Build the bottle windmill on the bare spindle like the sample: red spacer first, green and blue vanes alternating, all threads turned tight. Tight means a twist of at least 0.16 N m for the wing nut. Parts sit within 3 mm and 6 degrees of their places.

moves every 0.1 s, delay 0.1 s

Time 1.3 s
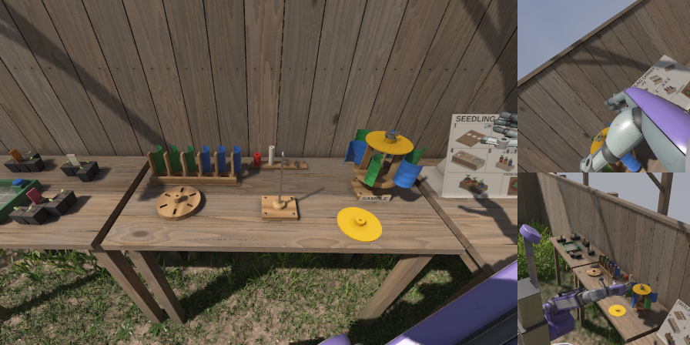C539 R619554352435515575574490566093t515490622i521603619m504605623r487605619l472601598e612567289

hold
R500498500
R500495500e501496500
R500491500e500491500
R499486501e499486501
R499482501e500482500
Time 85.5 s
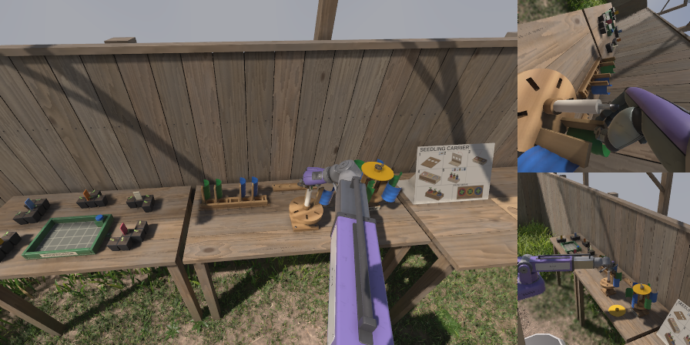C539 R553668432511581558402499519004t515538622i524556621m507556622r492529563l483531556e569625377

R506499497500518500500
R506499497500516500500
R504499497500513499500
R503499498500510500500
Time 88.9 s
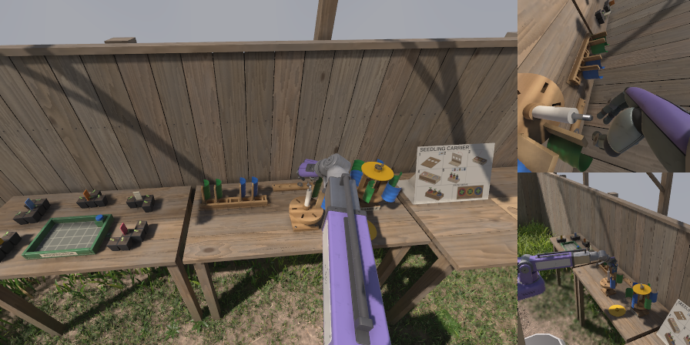C539 R549660436527581552409504541022t515529622i524566623m506566623r492531578l481532571e557617377

R448508521497490496500
R448510518497489497500
R448512516497489499500
R448514514497489501500
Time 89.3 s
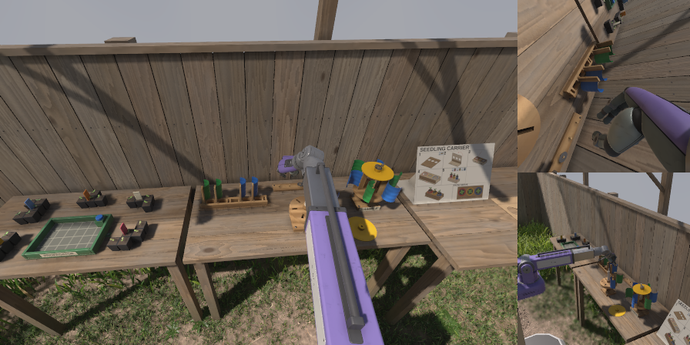C539 R526664445525582552404513526022t515529622i524566623m506566623r492531578l481532571e538618392

R449517512498488503500
R450519510499487505500
R451522509500487507500
R454526507500486509500
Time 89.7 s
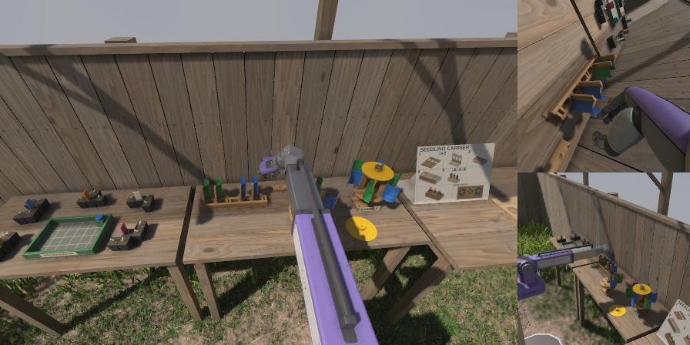C539 R507670450515584552401511512022t515529622i524566623m506566623r492531578l481532571e528623399

R464528504501487510500
R476528502502490509500
R488524500502493507500
R496519499
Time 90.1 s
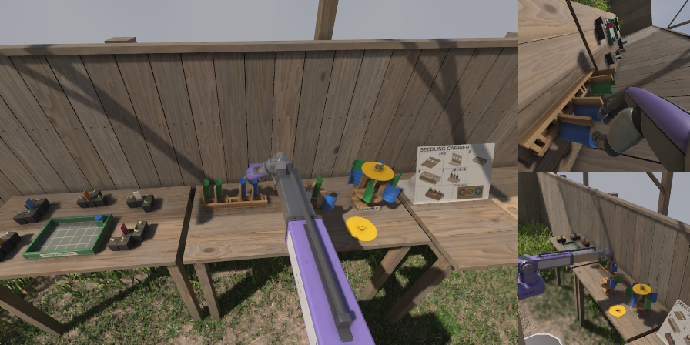C539 R491681453497584554400500495022t515529622i524566623m506566623r492531578l481532571e523635405

R500513499
R501508499
R501504499
hold
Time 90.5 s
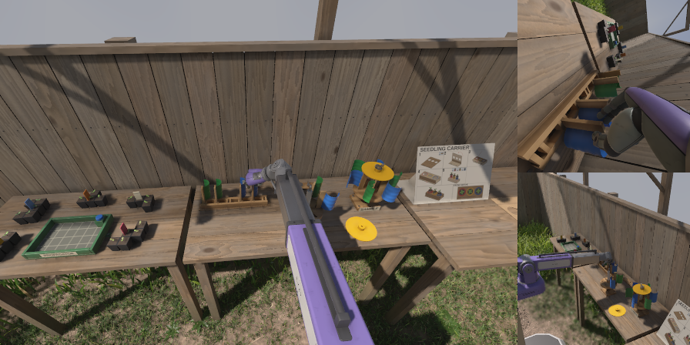C539 R490688453493583555400496492022t515529622i524566623m506566623r492531578l481532571e523642406

hold
R501499499
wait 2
Rt500503500i500498500m500497500
Rt500505500i500497500m500495500
Ri500497500
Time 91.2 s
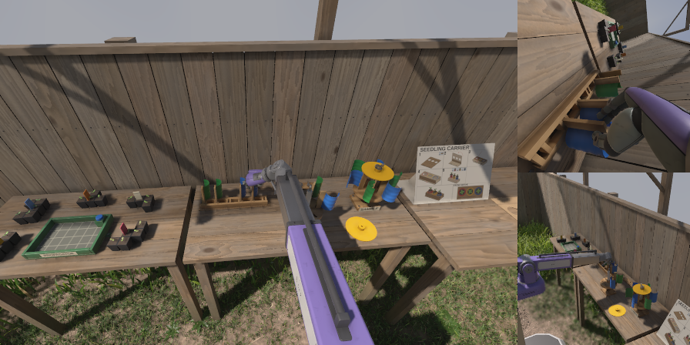C539 R490688453493583555400496492020t515530622i524566623m506564623r492531578l481532571e523642406

Rt500504500i500496500m500495500
Rt500504500i500496500m500495500
Rt500504500m500495500
Rt500504500i500496499m500495500
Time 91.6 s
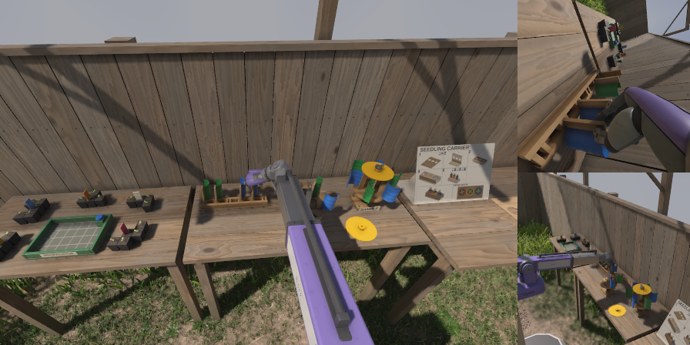C539 R490688453493583555400496492009t515535622i524561623m506558623r492531578l481532571e523642406

Rt500502500i500496499m500497500
Rt500499500i500496499m500500499
Ri500501500m500501499
hold
hold
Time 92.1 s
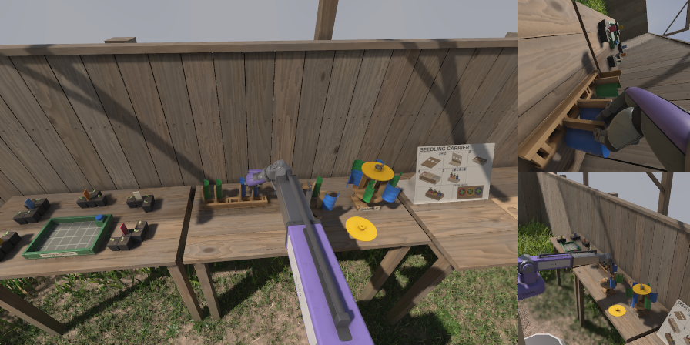C539 R490688453493583555400496492007t515535622i524557622m506557623r492531578l481532571e523642406

hold
hold
Rt500506498i500503501m500498499r500500499l501500499
Rt500502500i500504501m500499500l501501500
Rt500505500i500501500m500496500
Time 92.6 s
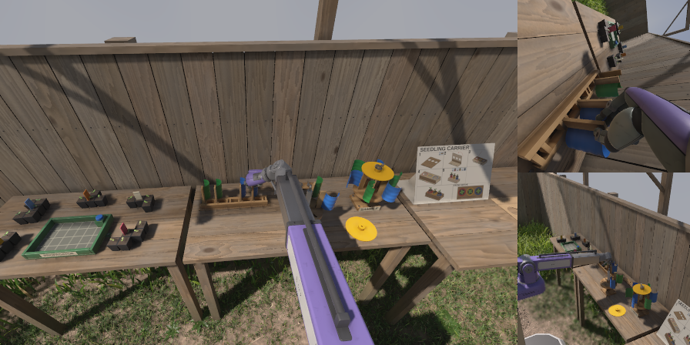C539 R490688453493583555400496492008t515537622i524561623m506558623r492531578l482532570e523642406

Rt500499500i500497499m500501500
hold
Ri500499500
hold
hold
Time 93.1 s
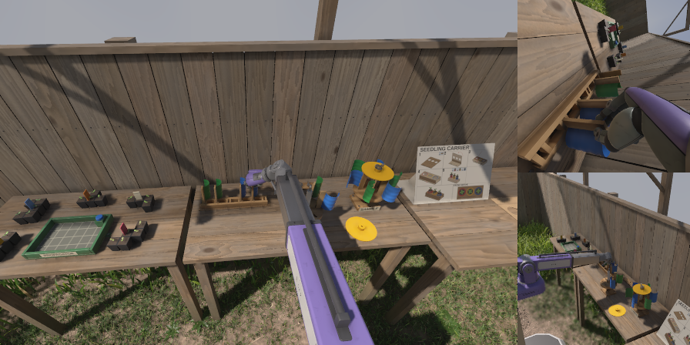C539 R490688453493583555400496492008t515536622i524559622m506559623r492531578l482532570e523642406

Ri500499500
hold
Ri500498499
Ri500496499
hold
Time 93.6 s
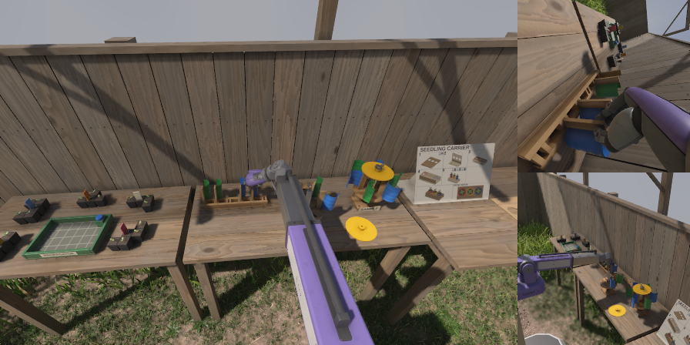C539 R490688453493583555400496492008t515536622i524558622m506559623r492531578l482532570e523642406

Ri500502500
Rt500505498i499505501m500498499
Rt501511496i499502500m499496498r500499496l501499497
Rt502515494i499497499m499493497l501499496
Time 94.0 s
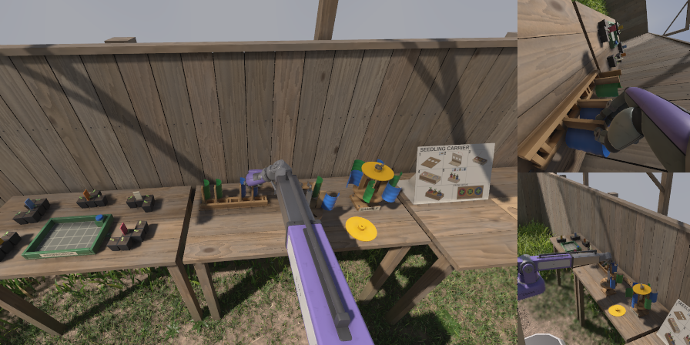C539 R490688453493583555400496492006t515538621i523560622m506558622r492531577l482532570e523642406

Rt501512495r500499496l502499496
Rt501510496m500492497r500499496l502500496
Rr500499496l502500496
Rr500499496l501499496
Rr500499496l500499496
Rr500499496l500499496
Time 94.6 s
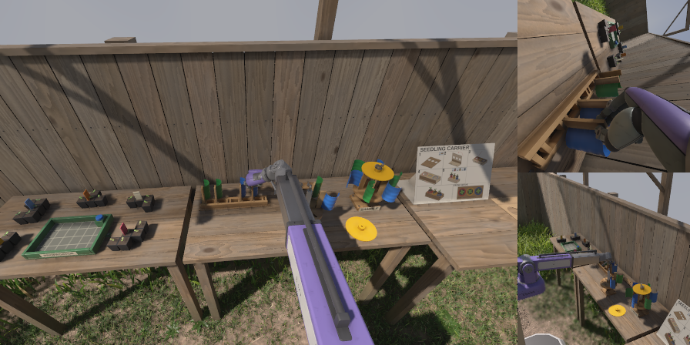C539 R490688453492583555400496492004t515540621i523559622m507558622r492529571l484531562e523642406

Rr500499496
Rr500499496l501500497
R501493499
R501483499r500500497
R502475498
R505474498500499500500
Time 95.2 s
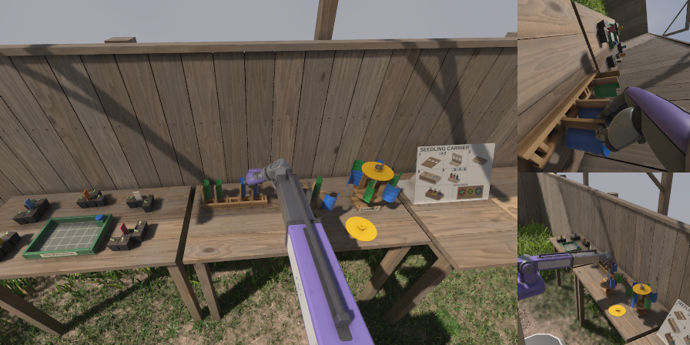C539 R490684453492583555400496492004t515540621i523559622m507558622r492528566l484530557e523638405

R512474495500496500500m499492496r499501498l500501500
R523471492501493500500
R534468487501490499500
R541468485501488499500
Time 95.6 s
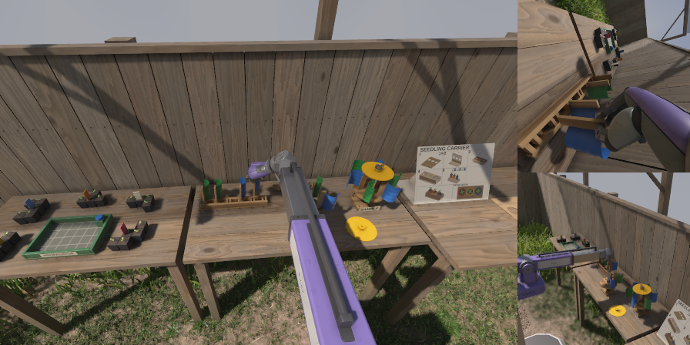C539 R494675451490583555401497487004t516539621i523559622m506557622r492529565l483531557e528631405

R545470483501486499500
R548474482501486499500
R550479481501485499500
R551483480501484499500
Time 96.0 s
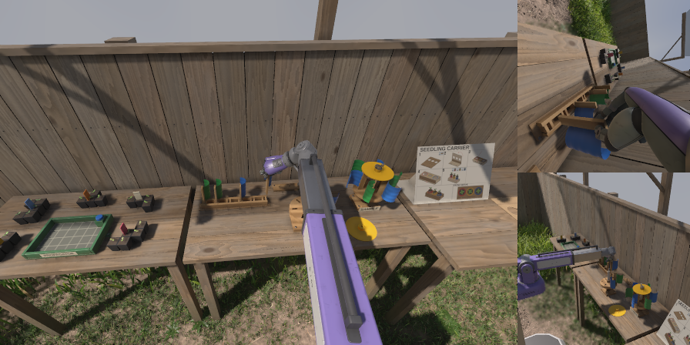C539 R511664445481582554405499469004t516539621i523559622m506557622r492529565l483531556e544621404

R552488480500484499500
R553493479500484498500
R549497481501485498500
R540501484501487499500t499510496i499496499m500494497r500500498
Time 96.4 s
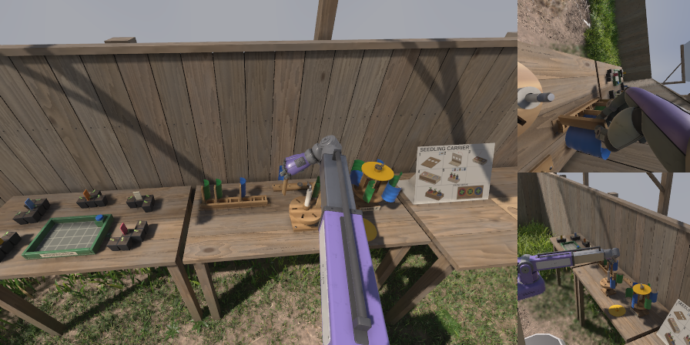C539 R533658435470582549415501447004t516539621i523559622m506557622r492529565l483531556e567616403

R529503488500489499500
R520505492500492499500
R512506495
R505506497
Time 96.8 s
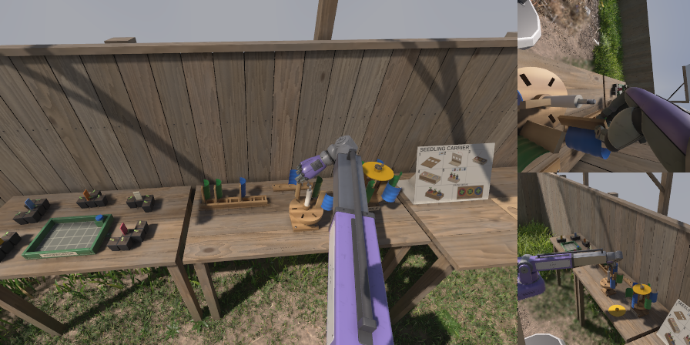C539 R543659431465582546423502437004t516540621i523559622m507557622r492529564l483531556e574617404

R501504499
R500502499
hold
hold
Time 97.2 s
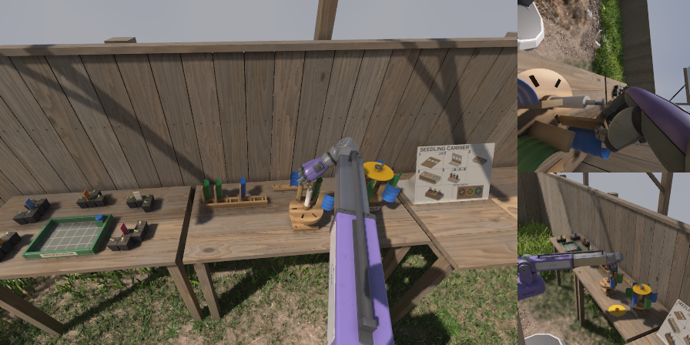C539 R545662431465582545423502436004t516540621i523559622m507557622r492529564l483531556e575618404

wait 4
R500500500500499500500
R499501500499498500500t498509496
R499502500499498500500
R500503499
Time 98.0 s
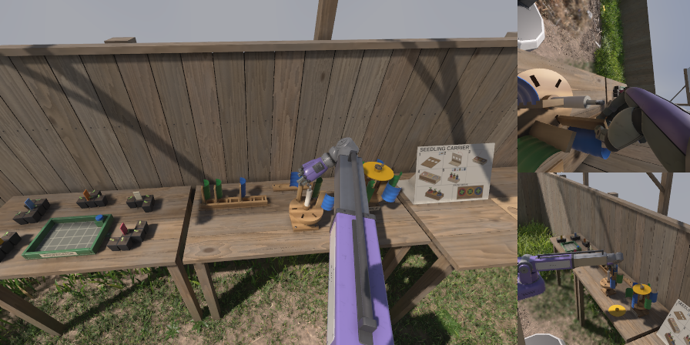C539 R544662431464582544424502435004t516539621i523559622m507557622r492529564l483531556e575619405

R500504499
R500504499
R500504499
R500505499
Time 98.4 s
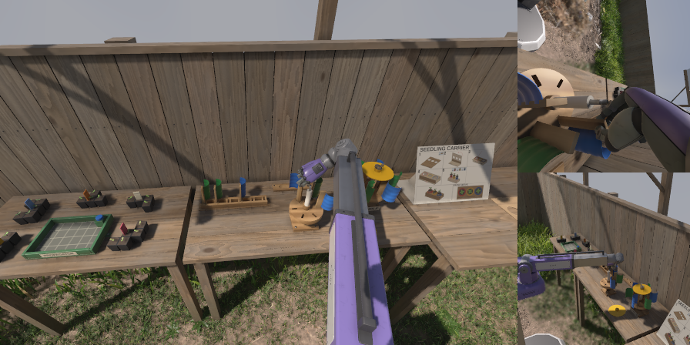C539 R544664431464582544425502434004t515539620i523559622m507557622r492529564l483531556e575620405

R501498499
Rt502509497
hold
hold
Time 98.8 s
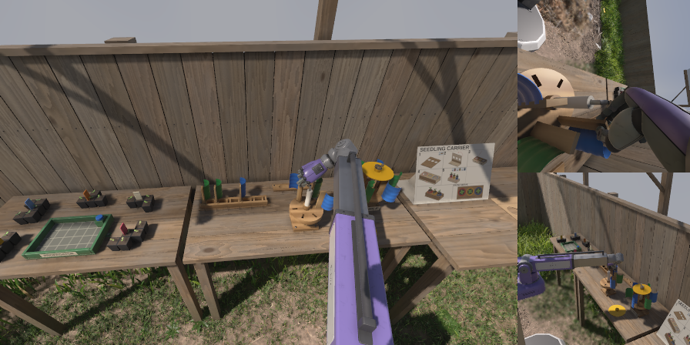C539 R544664431464582544425502434004t514539620i523559622m507557622r492529564l483531556e575620405

hold
hold
R500497499
R500495499
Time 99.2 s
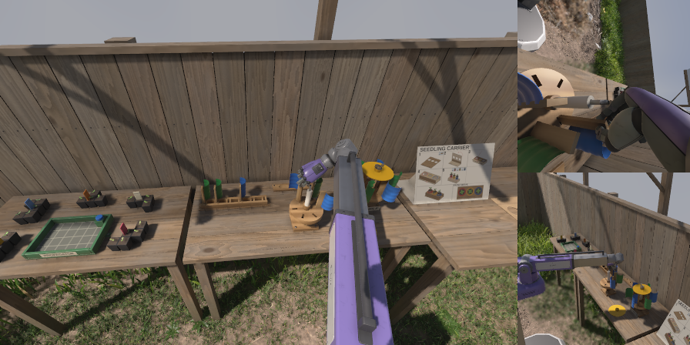C539 R544664431464582544425502434004t514539620i523559622m507557622r492529564l483531556e575620405

R500494499
R500495499
hold
hold
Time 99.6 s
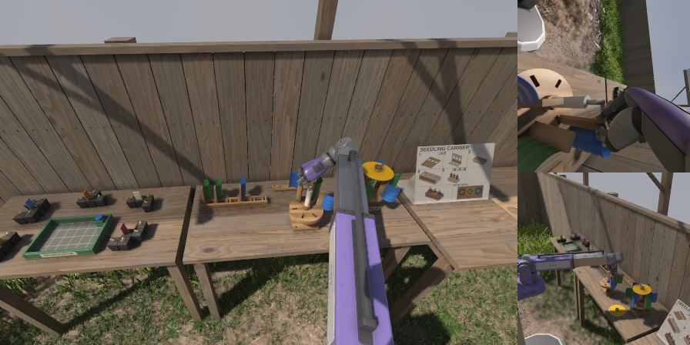C539 R544662431464582544424502434004t514539620i523559622m507557622r492529564l483531556e575619405

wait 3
R500499499501500500500
R501499498502502500500
R501501497503503500500t502509497i500496499m499493497
R501503497
R500504498
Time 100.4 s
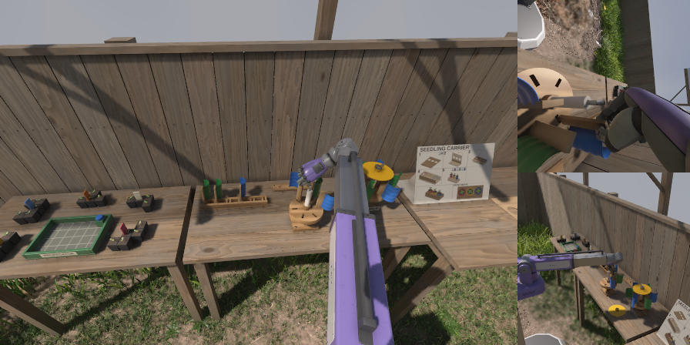C539 R544662431465581546423503436004t514539620i523559622m507557622r492529564l483531556e575619403

R500504499
R500505499
R500505499
R500499499
